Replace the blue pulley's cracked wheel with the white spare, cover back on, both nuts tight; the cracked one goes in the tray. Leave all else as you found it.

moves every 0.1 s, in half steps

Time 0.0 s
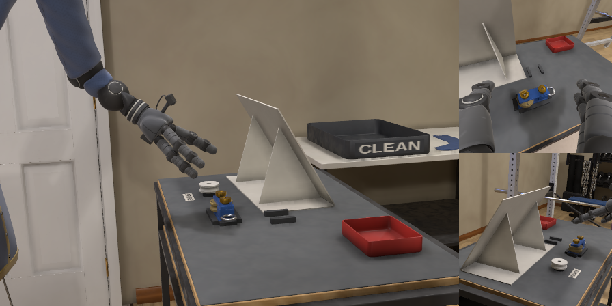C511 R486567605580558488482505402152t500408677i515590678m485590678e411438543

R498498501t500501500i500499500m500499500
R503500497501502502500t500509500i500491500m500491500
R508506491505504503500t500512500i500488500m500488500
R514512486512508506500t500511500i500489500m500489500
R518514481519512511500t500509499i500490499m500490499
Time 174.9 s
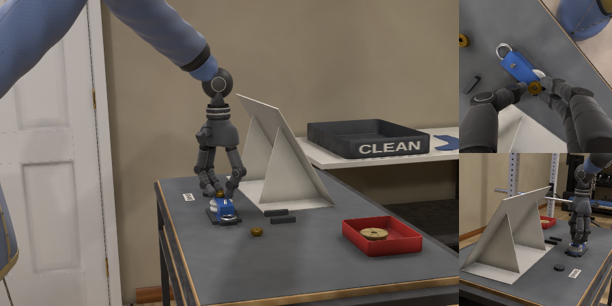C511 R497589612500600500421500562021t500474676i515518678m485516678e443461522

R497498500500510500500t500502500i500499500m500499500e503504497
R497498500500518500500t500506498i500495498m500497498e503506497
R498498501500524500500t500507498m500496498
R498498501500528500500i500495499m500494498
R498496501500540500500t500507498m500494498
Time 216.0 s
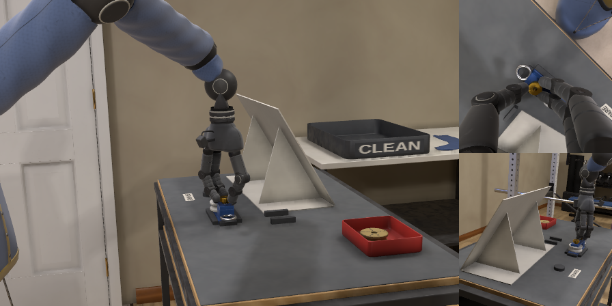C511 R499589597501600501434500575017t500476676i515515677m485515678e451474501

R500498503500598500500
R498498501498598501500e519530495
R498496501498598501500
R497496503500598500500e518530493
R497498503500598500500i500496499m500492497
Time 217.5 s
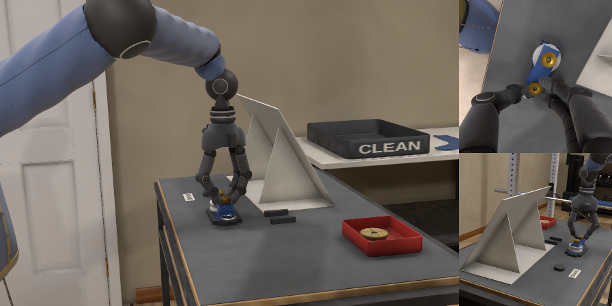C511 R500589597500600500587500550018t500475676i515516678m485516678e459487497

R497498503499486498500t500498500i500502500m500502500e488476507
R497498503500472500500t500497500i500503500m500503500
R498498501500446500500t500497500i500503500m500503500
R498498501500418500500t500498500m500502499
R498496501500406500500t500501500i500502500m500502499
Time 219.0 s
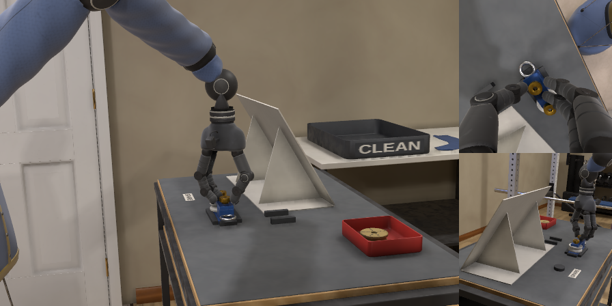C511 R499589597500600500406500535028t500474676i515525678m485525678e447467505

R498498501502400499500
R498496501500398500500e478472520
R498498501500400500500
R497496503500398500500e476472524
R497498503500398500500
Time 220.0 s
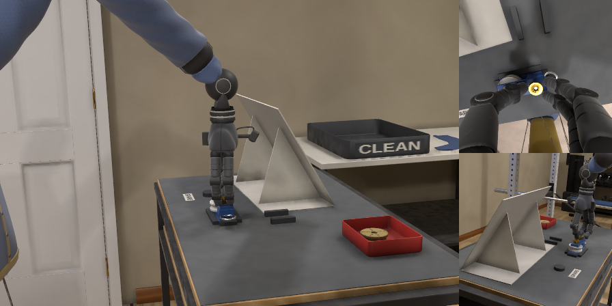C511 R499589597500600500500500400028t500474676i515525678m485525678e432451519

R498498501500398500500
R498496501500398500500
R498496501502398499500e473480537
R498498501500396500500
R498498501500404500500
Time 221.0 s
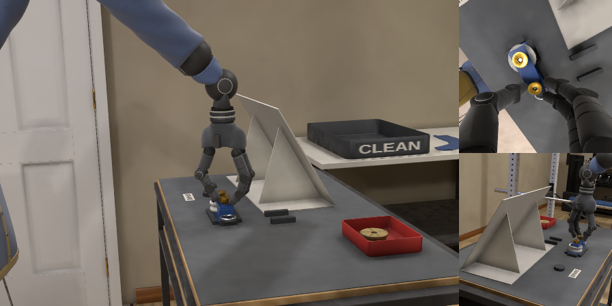C511 R500589597501600500595499468028t500474676i515525678m485525678e421443533

Re513510487
Ri500495500m500495500
Ri500495500m500495500e519512482
Ri500495500m500495500
R497498503500502500500i500495500m500495500e521514481
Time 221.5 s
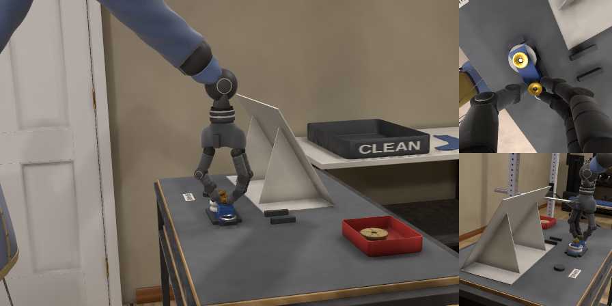C511 R500589597501600500594499467021t500474676i515518678m485518678e424444529

R497498503500504500500i500495500m500495500e522516480
R497498503500506500500t500501500i500499499m500498499e522518480
R497498503500510500500t500505499i500497498m500496498e525520477
R497498503500522500500t500508497i500495497m500494497
R497498503500554500500t500508497i500494497m500493497
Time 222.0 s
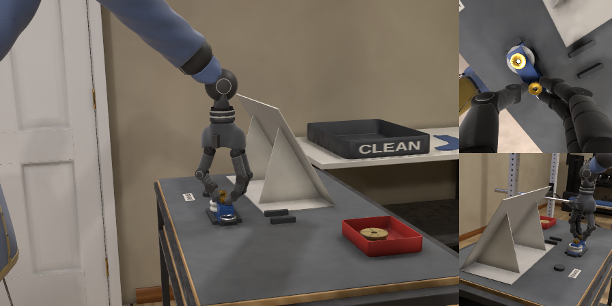C511 R500589597501600501591500458018t500475676i515516677m485516678e429448523

R497498503500586500500t500505499i500495499m500495499
R498498501500602500500t500505499
R500498503500604500500t500506498i500494498m500493498
R498498504498604501500t500508498e532532477
R498498504498604501500
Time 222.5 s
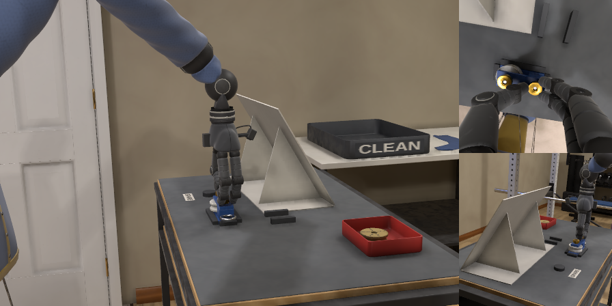C511 R499589597500600501523501403017t500476676i515515678m485515678e437455514

R498498504500604500500
R498498504499604498500e530532476
R498498501499602498500
R498498504500600500500
R498498501500598500500e526532484
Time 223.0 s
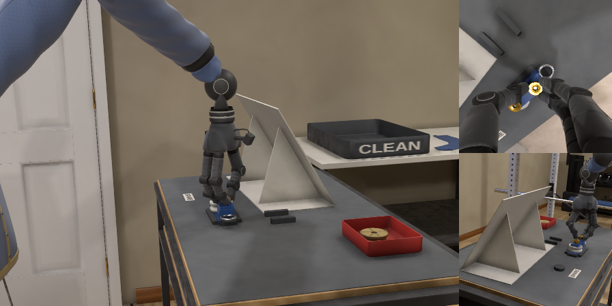C511 R499589597501600501432501426017t500476676i515516678m485516678e444464507

R498498501500598500500
R498498504500598500500
R497496503498598501500e524532488
R498498501498598501500
R498498504500600500500e521530491
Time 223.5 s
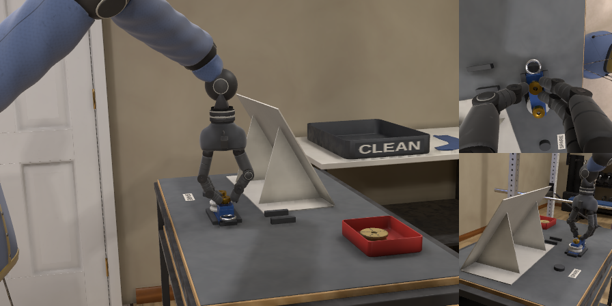C511 R499589597500600501401500510017t500476676i515516678m485516678e450472502

R498496501500598500500
R498498501500598500500
R500498503498598501500e521532494
R497496503498600501500
R497498503500600500500e519528495
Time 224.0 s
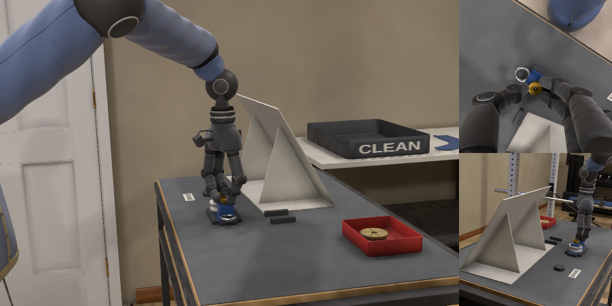C511 R499589597500600501449500586017t500476676i515516678m485515678e455480499

R498496501500600500500
R497496503500598500500
R498498504500598500500e516528497
R498496504498598501500
R497496503498600501500
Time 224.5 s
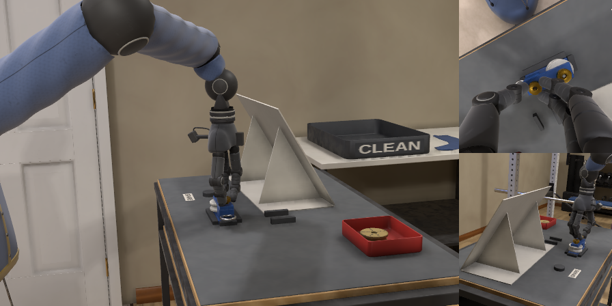C511 R500589597500600501540499592017t500476677i515515678m485515678e459487497

R497496503500594500500e512522496
R497498503500590500500e497492503
R497496503499568498500e492484506
R497496503499532498500
hold
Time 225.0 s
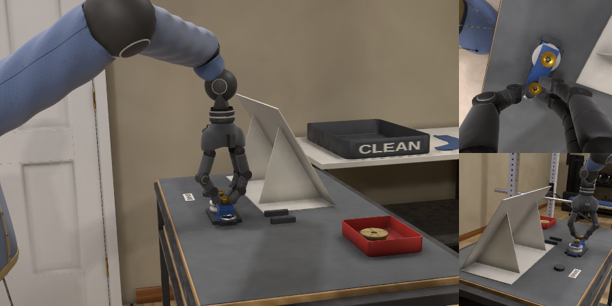C511 R499589597501600500588499547017t500476677i515515678m485515678e459487497

hold
hold
Rt500506497i500495499m500495498
Rt500504499i500497500m500497499
R497496503500498500500t500501500i500499500m500499500e496492501
R497496503500496500500t500499500i500501499m500501500e491484505
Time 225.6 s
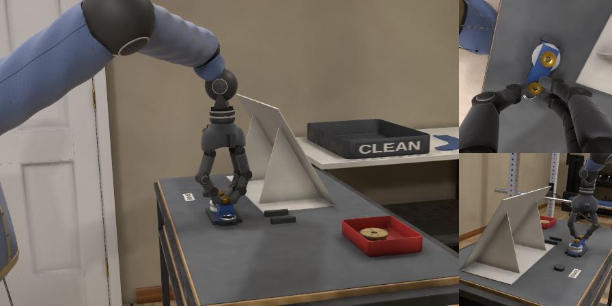C511 R500589597501600500588499548018t500475677i515516678m485516679e458486497

R497496503500486500500t500498500i500502499m500502500e493488503
R498498501500470500500t500497500i500503500m500503500
R498498501500442500500t500496500i500504500m500504500e494488505
R497498503500416500500t500498500
R497496503500404500500t500501500i500505500m500506500e486476508
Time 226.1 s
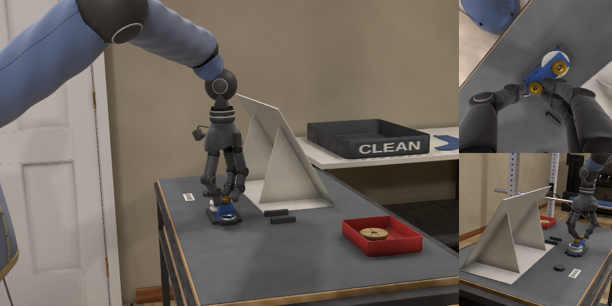C511 R499589598500600500552499585026t500471677i515521678m485521679e456481499

R498498501500402500500i500504500
R500498500500402500500t500502500e485476510
R498498501500400500500i500502500
R497496503500402500500e484474513
R498498501500402500500m500500499
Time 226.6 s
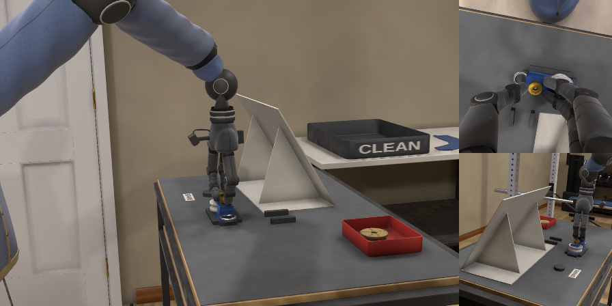C511 R499589597500600500463500593028t500474677i515524678m485525679e451473502

R498498501500402500500e483474514
R498498501500402500500
R498496501502402499500e480474516
R498496501502402499500
R497496503500402500500
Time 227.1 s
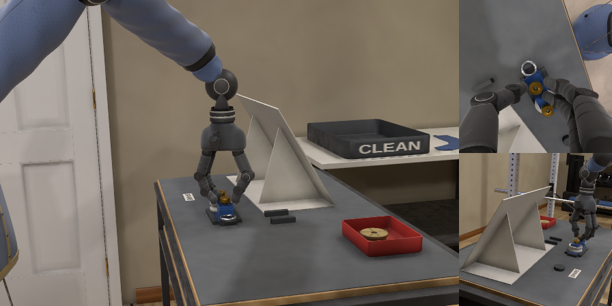C511 R499589597500600501403500525028t500474677i515525678m485525678e445466506

R497498503500402500500e480472523
R498498501500398500500
R498496501502398499500
R498498501502396499500e476474524
R498498501500396500500
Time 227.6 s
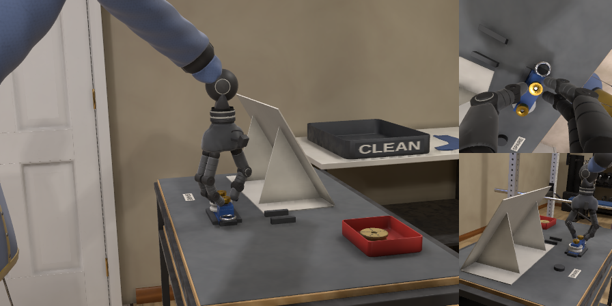C511 R500589597500600500424500435028t500474677i515525678m485525678e438457512

R497496503500398500500
R498496501500398500500e474474528
R500498500502398499500
R497498503502396499500
R497496503500398500500e472478535
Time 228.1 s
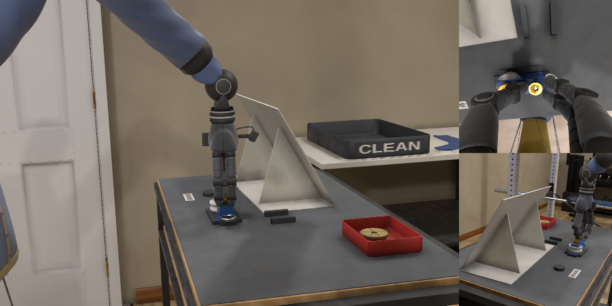C511 R499589597500600500512500401028t500474677i515525678m485525678e431450521

R498496501500398500500
R498498501500396500500
R497498500500398500500e474480541
R498498501500398500500
R498496501500406500500
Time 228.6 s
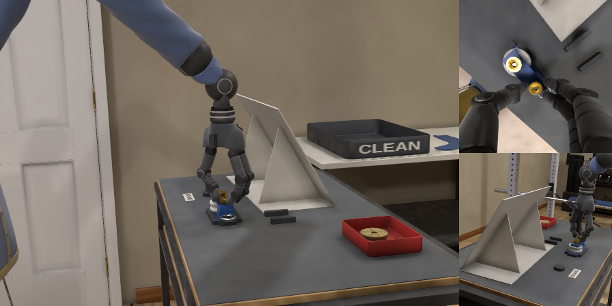C511 R499589598500600500589500454028t500474677i515525678m485525678e422443532

R498498501502444499500
hold
R500498500500498500500
hold
hold
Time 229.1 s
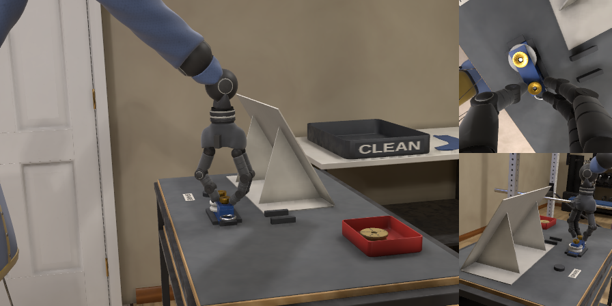C511 R500589597501600500595500469028t500473677i515525678m485525678e420442535

Rt500505500i500495500m500496500
R497498503500502500500e514508489
Rt500502500m500496500e518512481
Rt500499499i500495500m500496500e519512482
Ri500495500m500496500e517512483
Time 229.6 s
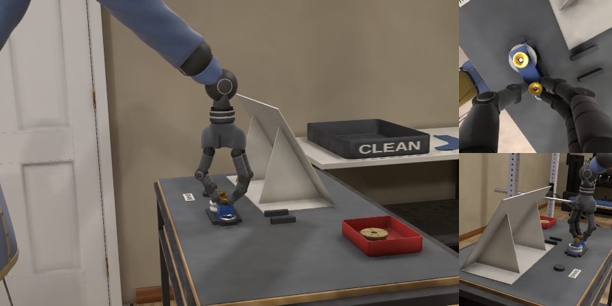C511 R499589597500600501595500468022t500475677i515519678m485520678e422444531

R498496501500502500500m500496500
R497498503500504500500i500495500m500496500e517512483
R497498503500504500500i500501500m500496500e522516480
R497498503500510500500t500502500i500498499m500499500e528520475
R497498503500524500500t500508498i500493497m500495498e538530462
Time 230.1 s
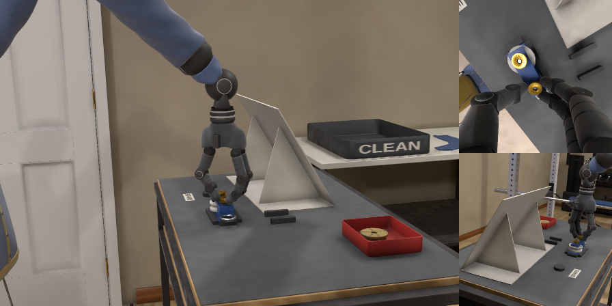C511 R500589597500600501592500461020t500475676i515517678m485517678e426446525

R498500504500556500500t500514495i500488495m500490495e569558432
R497500503498586501500t500515494i500487495m500487494e575570427
R498498501498600501500t500514495m500486495
R498496504497602500500t500514495i500487496m500488496
R497496505499600498500t500515495i500488496
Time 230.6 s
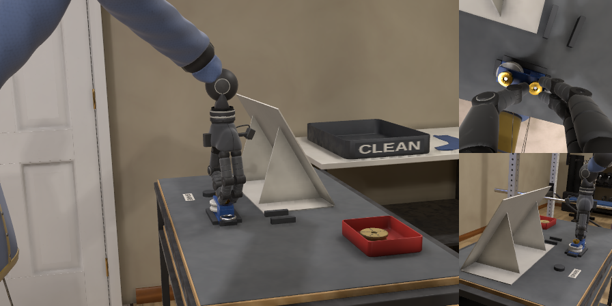C511 R499589597500600501534500406015t500477676i515515678m485516678e440459511

R498498504500600500500
R497498503500600500500
R498498504498600501500e526530487
R498498504498600501500
R498498504499598498500
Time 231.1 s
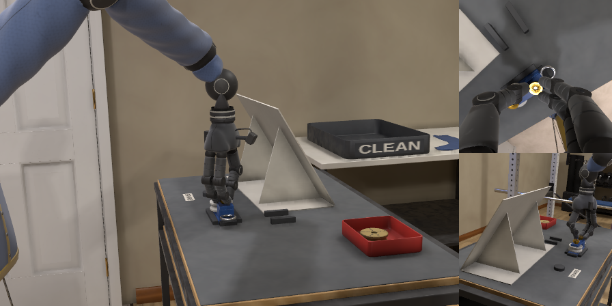C511 R499589597500600501443501418015t500478676i515515678m485516678e447468505

R497498503499594498500
R497498503500588500500e520528489
R498498504500586500500e509514498
R498498504500592500500e509514498
R498498504500598500500
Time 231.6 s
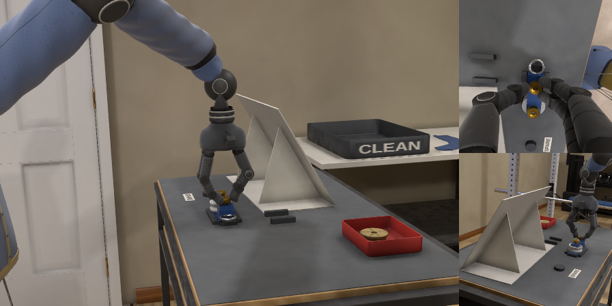C511 R499589597501600501401501490015t500477676i515515678m485515678e451473502

R498498504500598500500
R498498504500600500500e521532491
R498496504500600500500
R497498503500598500500e518528493
R497498503500586500500e501500502
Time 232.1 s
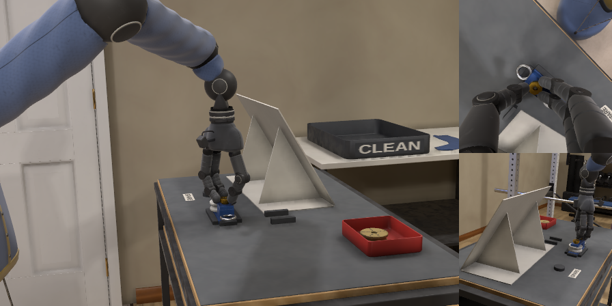C511 R499589597501600500432500574015t500477676i515515678m485515678e455481499

R497498503500570500500e488478510
R497496503500560500500e484474513
R497498503500558500500
R500498503500558500500e507512497
R500498503501558502500
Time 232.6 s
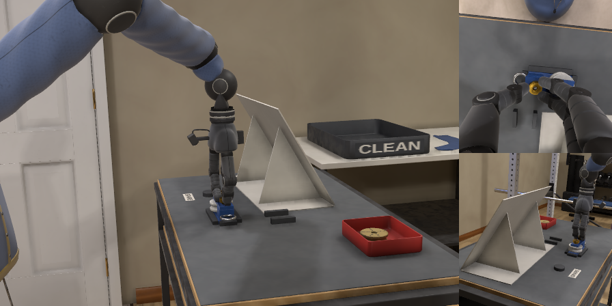C511 R500589598501600500483500599015t500477676i515515678m485515678e453477501

R497496503500558500500e497494503
R497498503500558500500e491486505
R497496503500558500500
R498496501500558500500t500514495i500490496m500491497
R500498503502560499500t500515494i500489496m500489496e505508496
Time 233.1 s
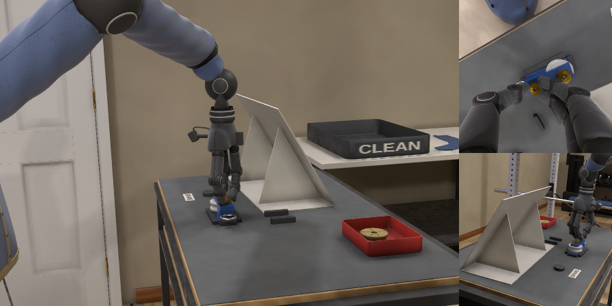C511 R499589598500600500537500593014t500477676i515512677m485517678e454478500

R498498501500560500500i500491496m500486495e493488503
R498498501500558500500i500493497m500485494
R498498501500558500500e507512497
R500498500500546500500
R500498500500532500500
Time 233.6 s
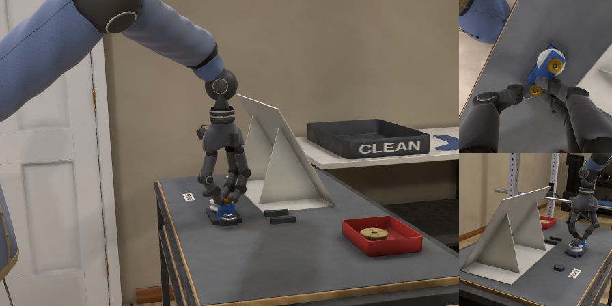C511 R499589598500600501576499565013t500478675i515509676m485520679e453477500

R499498498500522500500t500514495m500481493
R499498498500520500500i500497499m500480493
R499498498500520500500
R499498498500520500500
hold
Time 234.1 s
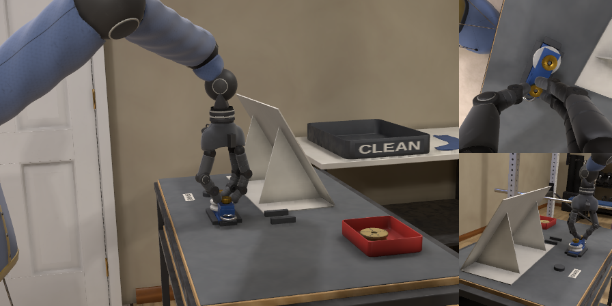C511 R499589598500600501587499550012t500479675i515508676m485520679e455480499

R499498498499504498500i500499500m500479492
hold
hold
R498498501
hold
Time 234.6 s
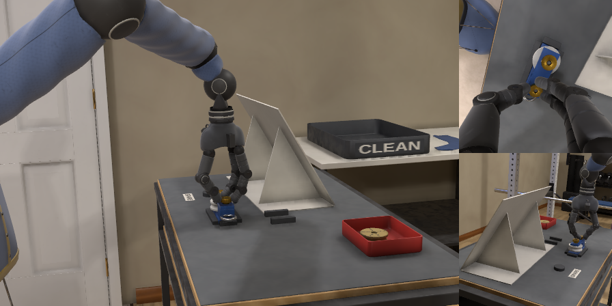C511 R499589598501600501587499549012t500479675i515508676m485520679e455480499

hold
hold
R498498501m500478491
hold
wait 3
Rt500508498i500501500m500488496e498496504
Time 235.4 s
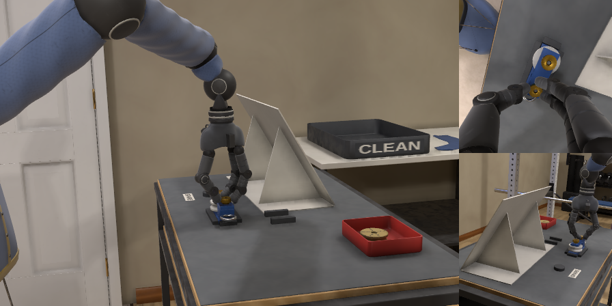C511 R499589598501600501587499549012t500479675i515508676m485520679e455480499

R502496499498502501500t500501500i500501500m500499500e493488508
Rt500499500m500501500e490484510
R499496498t500498500i500503500m500502500e490484510
R499492498498500501500t500496499i500504500m500503499e492488506
R499484498t500492500i500513501m500507499e495492504
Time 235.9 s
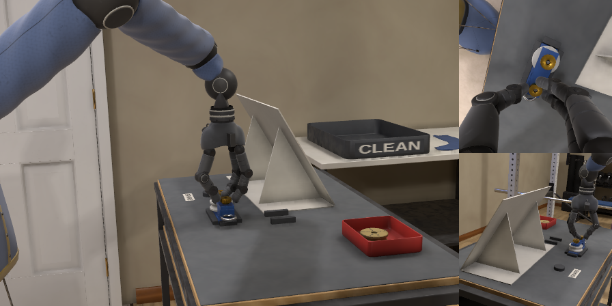C511 R499588598500600500587500549018t500475676i515511676m485522679e452475502

R497474500t500482500i500528501m500514499e493490501
R492464499502500499500t500477501i500534501m500520500e487484493
R481450495504500492500t500476501i500531501m500523500
R469438487506500485500t500486500
R450430476508500478500t500495500
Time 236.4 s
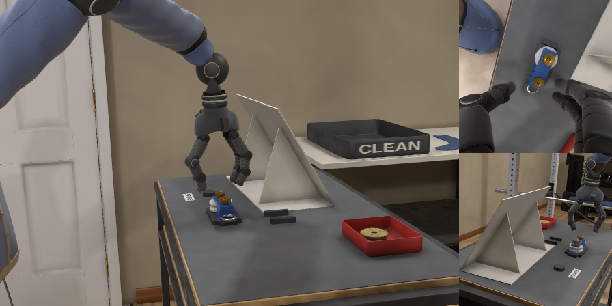C511 R496577596506600502587494548076t500448677i515548678m485547679e446469495

R438430470512498473500i500503500
R430430467515498470500e433470394
R427432466516500469500e431478394
R426430465517500466500e437492396
R426434465515500468500
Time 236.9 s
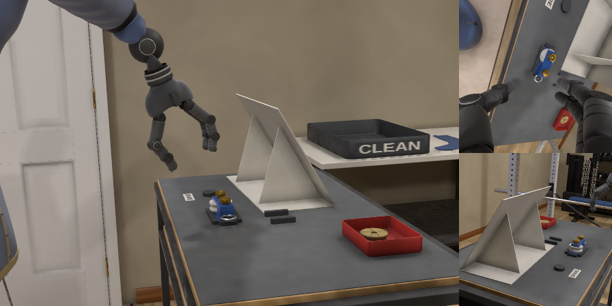C511 R478559587535592516580462546080t500448677i515550678m485551679e428462468

R434440468513500472500
R444450475511500476500
R461464483507500484500
R476476489505500491500
R488488497502500496500
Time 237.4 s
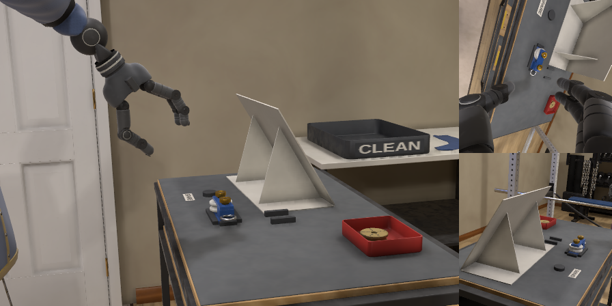C511 R466547580553581524570442541080t500448677i515550678m485551679e415460454

hold
hold
hold
hold
hold
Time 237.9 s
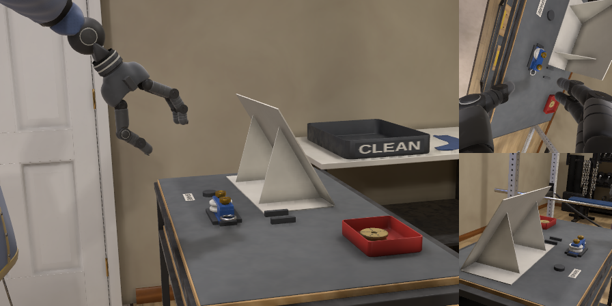C511 R465546580553581524570442541080t500448677i515550678m485551679e414460454

hold
hold
hold
hold
hold
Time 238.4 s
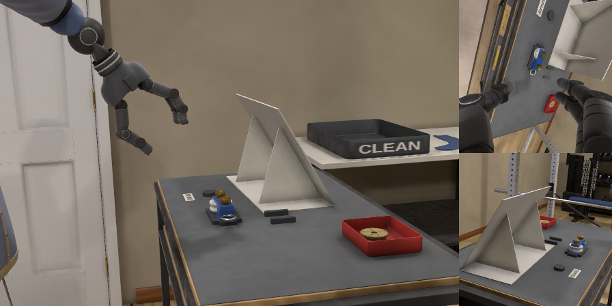C511 R465546580553581524570442541080t500448677i515550678m485551679e414460454

done
